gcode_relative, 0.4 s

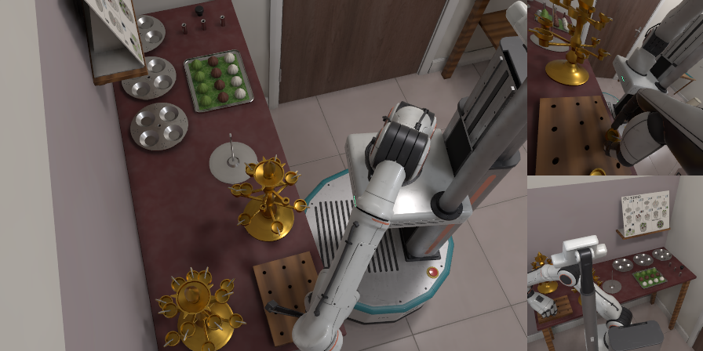R 334 388 48, 6 -8 -100, -55 -83 3, 14, tips 22 41 176, 22 90 178, 9 62 91, -14 58 81, -31 58 73. Base. Camera 497 717 1358, -3 -47 -88, -100 7 0

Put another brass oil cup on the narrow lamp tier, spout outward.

G91 G1 X3.4 Y-12.2 Z33.8 A0.0 B0.0 C-0.5 S0.2
M100 (middle) 0.1 1.5 -1.2
M100 (ring) -0.7 2.4 -1.5
